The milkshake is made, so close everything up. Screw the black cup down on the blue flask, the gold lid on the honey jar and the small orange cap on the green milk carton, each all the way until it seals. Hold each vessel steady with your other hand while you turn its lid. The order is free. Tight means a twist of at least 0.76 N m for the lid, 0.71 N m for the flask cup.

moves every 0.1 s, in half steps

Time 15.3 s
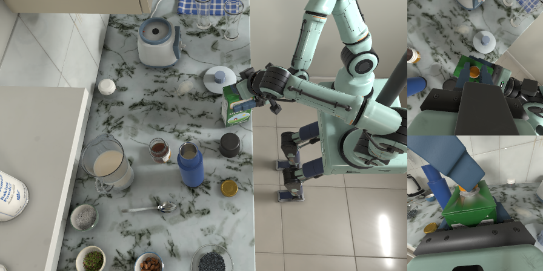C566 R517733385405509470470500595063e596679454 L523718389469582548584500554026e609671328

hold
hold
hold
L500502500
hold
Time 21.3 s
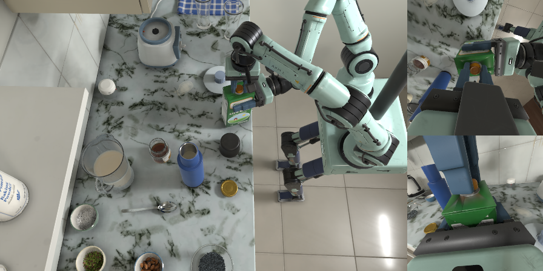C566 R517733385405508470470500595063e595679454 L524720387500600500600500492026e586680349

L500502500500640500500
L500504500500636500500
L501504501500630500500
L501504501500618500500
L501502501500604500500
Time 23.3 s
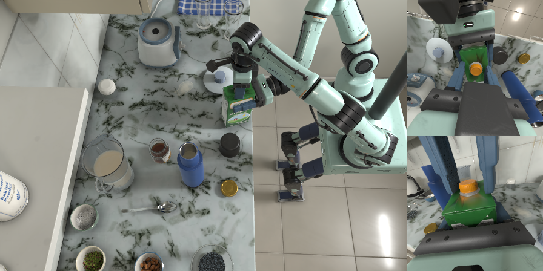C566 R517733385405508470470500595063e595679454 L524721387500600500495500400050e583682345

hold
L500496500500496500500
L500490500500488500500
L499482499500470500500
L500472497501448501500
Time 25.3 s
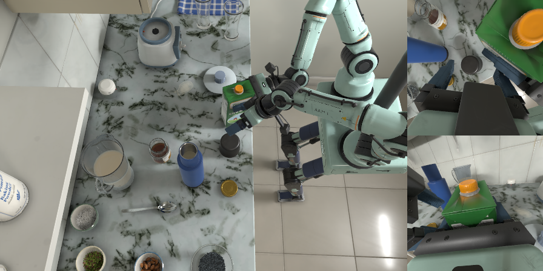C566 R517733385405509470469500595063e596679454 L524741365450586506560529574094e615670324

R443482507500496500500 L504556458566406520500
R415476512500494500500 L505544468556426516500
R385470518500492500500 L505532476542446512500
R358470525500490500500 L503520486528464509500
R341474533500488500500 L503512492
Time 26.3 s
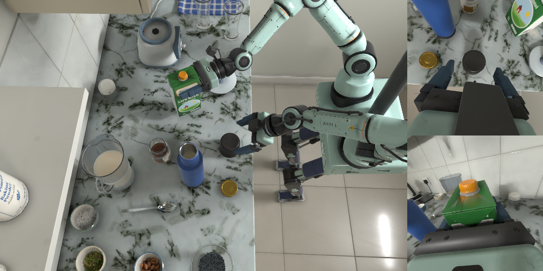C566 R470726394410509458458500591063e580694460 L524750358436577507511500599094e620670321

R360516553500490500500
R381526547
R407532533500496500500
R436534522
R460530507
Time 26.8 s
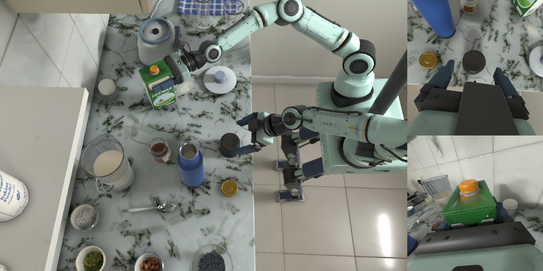C566 R449731402412509454454500589063e567715462 L524750358436577507511500599094e620670321

R477522502
hold
hold
hold
R500498500
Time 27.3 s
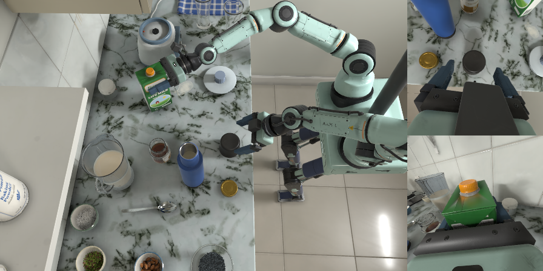C566 R446734402412509454454500589063e565720461 L524750358436577507511500599094e620670321

hold
hold
L497506500
L494514500
L487530501
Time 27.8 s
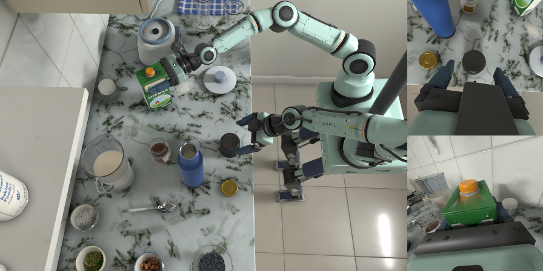C566 R446734402412509454454500589063e565720461 L524750358436577507511500599094e619670322

L479546501501498499500
L472560502
L466566502500496500500
L465566501
L466560502
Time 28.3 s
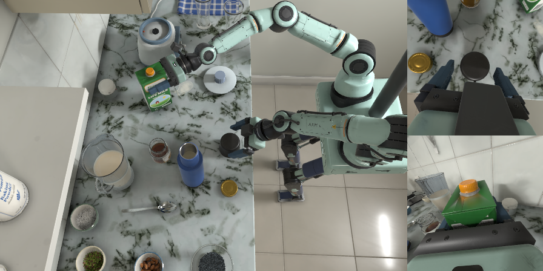C566 R446734402412509454454500589063e565720461 L519760358436577506510500600094e609672324

L469550502
L473540504
L480528502
L484518501
L492510500
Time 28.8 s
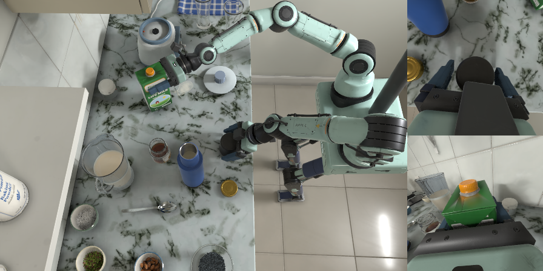C566 R446734402412509454454500589063e565720461 L514768359436577506509500600094e601674327

L497506500500500500460
R500504500 L500502500500500500460
R501510499 L500500500500500500460
R501514501 L500500500500500500490
R503514500 L500500500500500500490
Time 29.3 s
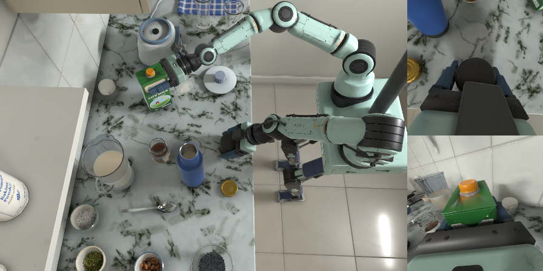C566 R446735402412509454454500589063e565721461 L513769359436577506509500600076e600675327

L500498500500500500490
R501506499501500501531 L500494500
L500490500
L497484500
L496476501
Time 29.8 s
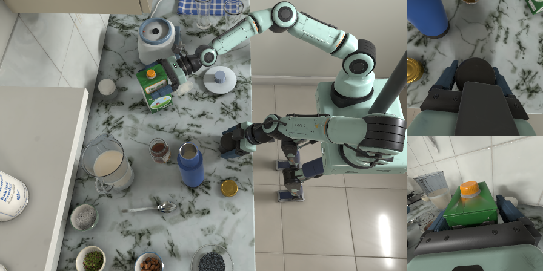C566 R446736402412508454454499589094e565722462 L513768359436577506509500600076e601674327

R501504501 L494470500
R508500506 L493460501
R520496512 L493452501
R538490519 L490442501
R556486530 L490432501
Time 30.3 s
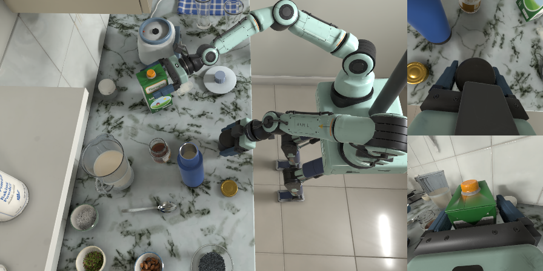C566 R448736403412509454454499589094e566720464 L512761359436577506509500600076e604673326

R581482542 L487420501
R601478545 L489408503500504500500
R611476530499498499500 L496396507501510499500
R609476504 L504386516500520497500
R603478460500494500500 L519374526499532496500
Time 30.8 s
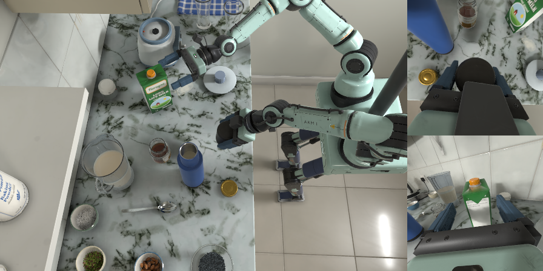C566 R465732410412508454453500589094e578708475 L510744359437577508513500599076e611671324

R595480423e539426474 L533364538499546496500
R586484388500492500500e520432448 L548350548499560496500
R578484365e506440431 L558342555502570496500
R575486349501492499500e494452421 L564336561501576499500
R573486339501492499500e488462415 L565336560503578500500
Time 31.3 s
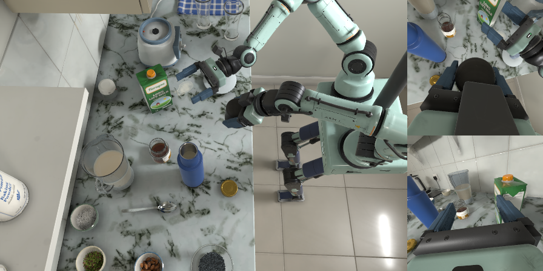C566 R481729390414508450450500587094e582696467 L518717367445579528546500589076e620670322

R572488338501492499500e485470412 L562346557504574504500
R571488339500494500500 L555364549504566504500
R571488339500494500500 L544396538504550504500
R568488342500494500500 L530426526503536503500
R562490359500494500500 L517458515
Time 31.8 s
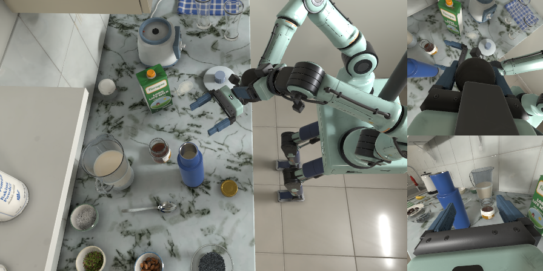C566 R494726360416508446446500584094e579692451 L528693376459577549576500564076e620670323

R552490381500494500500 L507478507501510501500
R542492411 L503492503
R530494436501496499500
R518496461
hold
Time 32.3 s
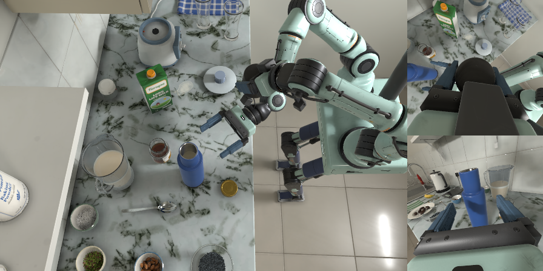C566 R501725343418509444444500583094e577692440 L529690377461577551579500561076e619670323

hold
hold
hold
R492506494 L506496492
R482512487 L515492481
R461524474 L529484461
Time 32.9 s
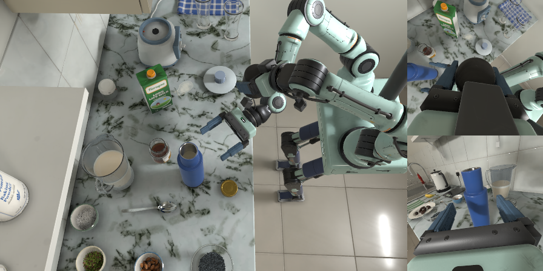C566 R501725342418509444443500582094e576693439 L530690376461576551579500561076e620670322

R443530460 L544478445
R428534450 L554474432
R419532444 L557472426
R418524446 L550476436
R425516447 L539482451
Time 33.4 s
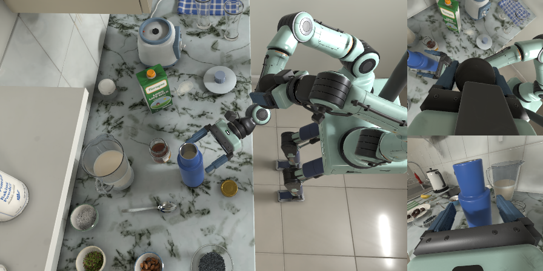C566 R489731333418509444443500582094e569703430 L539685365460576551579500561076e629670319

R439510459 L525488471
R458506471
R475502485
R487502493
R494500497
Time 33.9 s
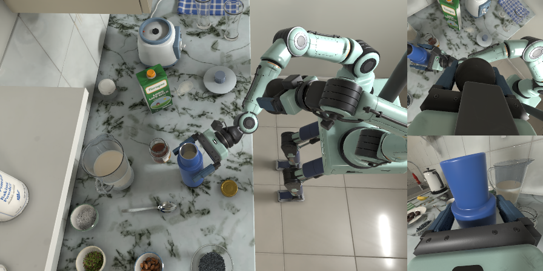C566 R480732327418509444443500582094e566709423 L542684361461577551579500561076e632670318

hold
hold
R500500500499500501460
R500500500499500501460
R500500500500500500460
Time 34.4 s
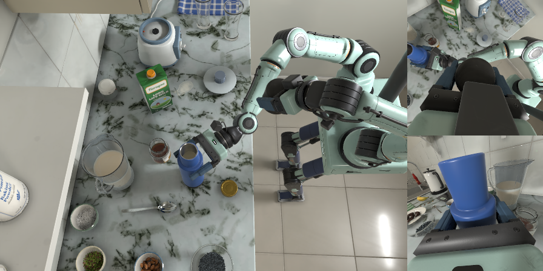C566 R480732327418509444443500582076e566709422 L542684361461577551579500561076e632670318

R500500500500500500490
R500500500500500500490
R500500500500500500490
hold
hold
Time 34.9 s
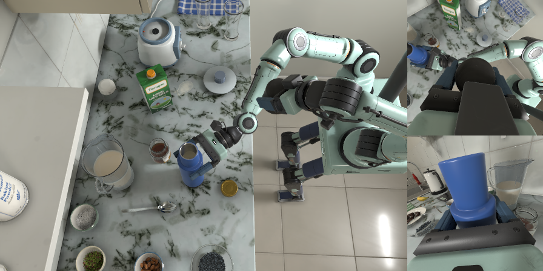C566 R480732327418509444443500582076e566709422 L542684361461577551579500561076e632670318

hold
hold
hold
R500496500
R503490500
R508478506e513476505
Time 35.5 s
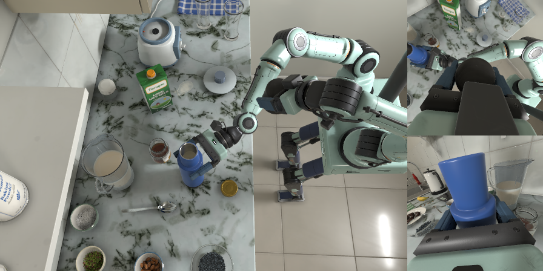C566 R480732327418509444443500582076e566709422 L542684361461577551579500561076e632670318

R518462516500502500500
R532448533
R545446553499506501500
R562452577499508501500
R575462594499510501500
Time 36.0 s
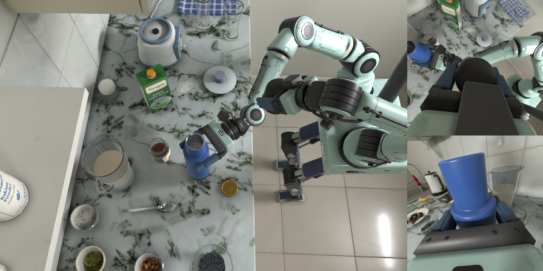C566 R486725333417509445445500584076e571700428 L542684361461576551579500561076e632670318

R591474613500514500500
R603486626501516501500
R606498629501516501500
R606506626500516503500
R600514617499516501500
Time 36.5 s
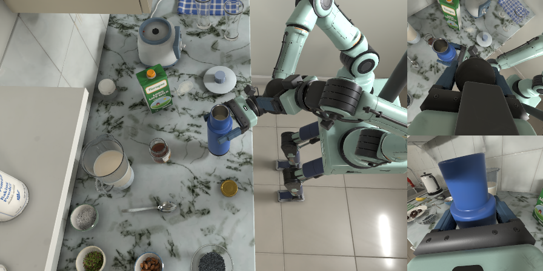C566 R504723355412510453453500588076e583686445 L542684361461576551579500561076e632670318

R595520606499514501500 L499500501
R585524593499514501500 L494504508
R573524577 L485508519
R555520558499508501500 L469516540
R537514539500506500500 L456522558
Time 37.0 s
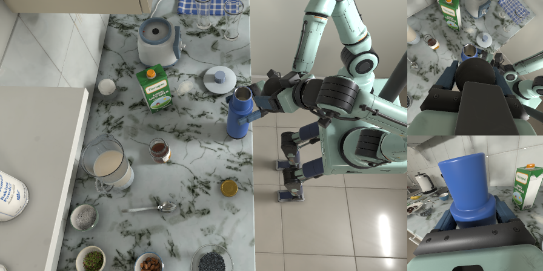C566 R519727372409509460460500591076e595679453 L540685363461577551579500561076e630670319

R522508523 L443530574
L439538581
L444544572
L455548560
L466550543
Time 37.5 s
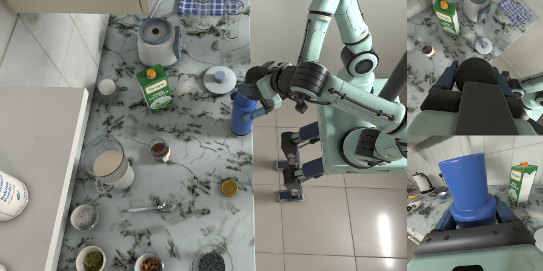C566 R522729375408509462461500592076e597678454 L530692376461577551579500561076e620670322

L475550532
L482542522
L490532515
L494520508
hold
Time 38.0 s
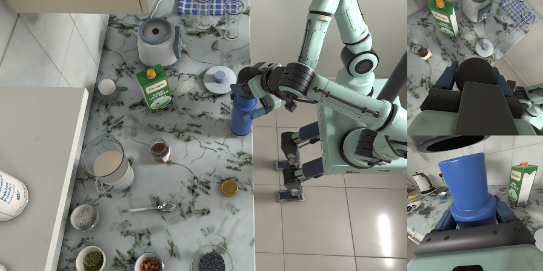C566 R522729375408509462461500592076e597678454 L526699381461577551579500561076e617670323

hold
hold
hold
L500502500
L501506501
L501508501
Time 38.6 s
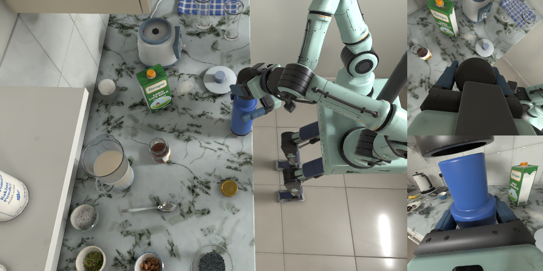C566 R522729375408509462461500592076e597678454 L526700381461577551579500561076e617670323

L501510501
L500510500
L500512500
L500512500
L499510501
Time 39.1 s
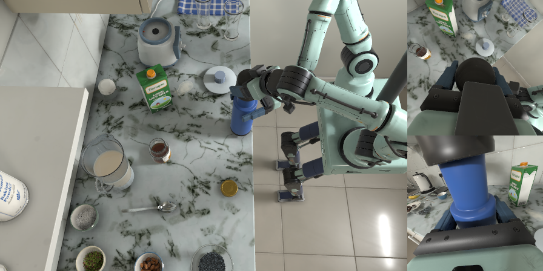C566 R522729375408509462461500592076e597678454 L526702381461577551579500561076e617670323

L500506500
L501506499
L504506499
L504508499
L503508500
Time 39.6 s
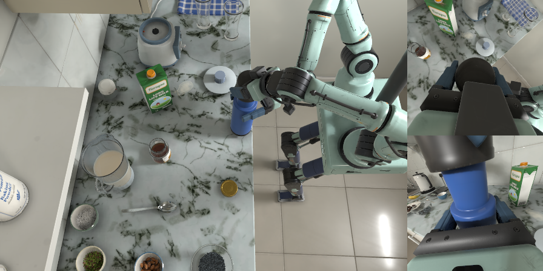C566 R522729375408509462461500592076e597678454 L526704381461577551579500561076e618670323

L500510500
hold
hold
hold
hold
L500516500
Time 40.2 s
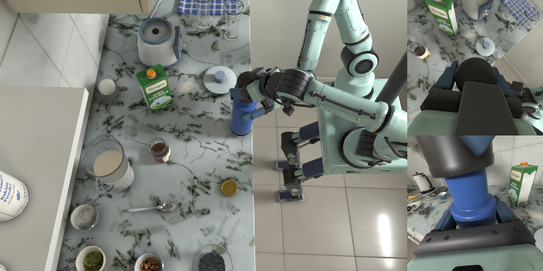C566 R522729375408509462461500592076e597678454 L526705381461577551579500561076e618670323

L500532500
L501548499
L501554499
L501548499
L501536499500500500518
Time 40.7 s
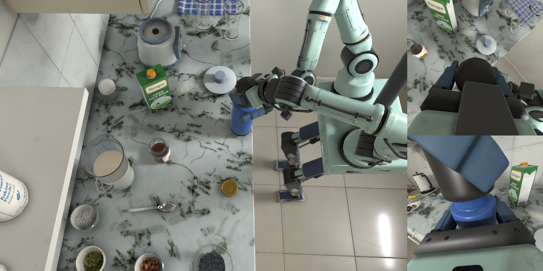C566 R522729375408509462461500592076e597678454 L526712381461576551579500561076e618670323

L500522497
hold
hold
L500502500500498497500
L503500500502486487500
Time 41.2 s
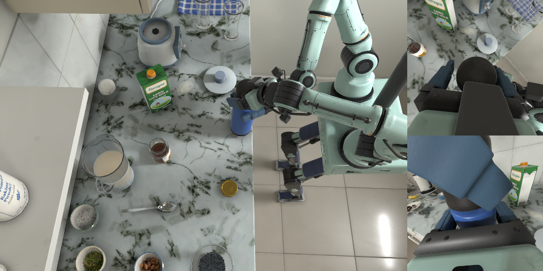C566 R522729375408509462461500592076e597678454 L526715381461577551579500561094e618670322

L503498500504468472500
L503498497507440452500
L504498496507414432500
L504496493506392422500
L506496492503378419500
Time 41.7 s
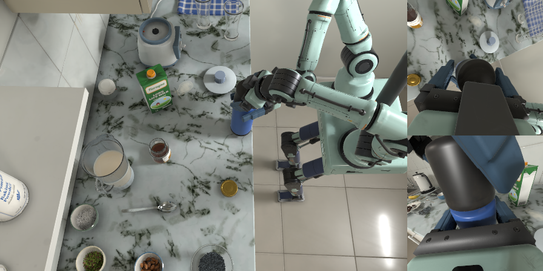C566 R522729375408509462461500592076e597678454 L527715380469586541548478585094e613670325

L506494492502370424500
L509496492500362431500
L507496493502354438500
L506498494504348446500
L504500496505346453500
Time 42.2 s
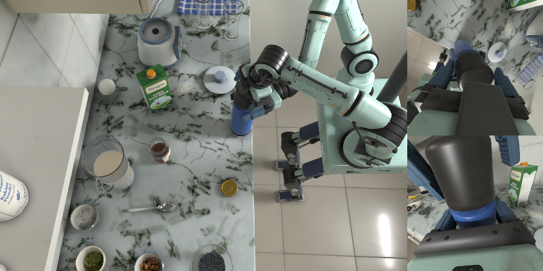C566 R522729375408509462461500592076e597678454 L528714379484596521455474586094e602672332

L504500496505346459500
L504500496502348465500
L504500496501348469500
L503500497498348472500
L503500497496346476500
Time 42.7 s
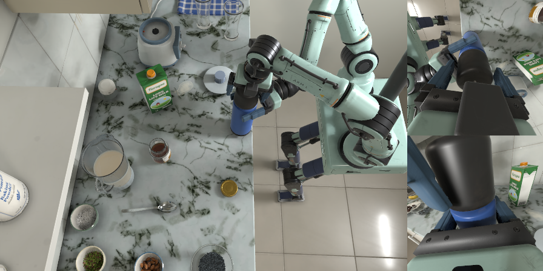C566 R522729375408509462461500592076e597678454 L528714378492599510401491508094e597674338

L503500497493346479500
L503500497491350481500
L503500497492372486500
L503500497493402490500
L503500500494440494500
